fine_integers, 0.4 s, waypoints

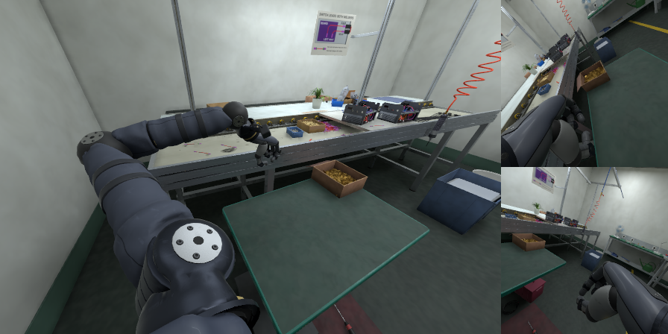R 489 -151 130, 22 44 -87, 91 23 34, 0, tips 16 37 122, 17 53 122, 6 44 73, -10 40 65, -21 39 58. L 384 511 135, 9 -3 -100, -98 -19 -8, 8, tips 18 -29 106, 18 -61 107, 6 -43 74, -10 -40 65, -21 -39 59. Base. Head 63 31. Camera 90 80 438, 39 76 -52, 89 -45 0
48939,-15059,12989,-17382,-24008,-7598,0,1600,3727,12190,1717,5250,12246,634,4389,7274,-975,4005,6469,-2134,3907,5843,38389,51093,13488,-23933,19719,-1326,792,1769,-2907,10590,1808,-6101,10692,647,-4298,7410,-981,-4020,6543,-2132,-3856,5928,0,0,0,11002,5487

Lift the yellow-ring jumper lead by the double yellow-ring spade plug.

48972,-15059,12959,-17387,-24007,-7590,705,1491,3112,12408,1507,6257,12496,641,4382,7398,-978,4012,6536,-2124,3916,5936,34379,65196,13659,-25296,17015,1349,867,1725,-2951,10628,1753,-6355,10744,646,-4407,7417,-980,-4020,6627,-2134,-3915,5956,0,0,-2,10981,5495
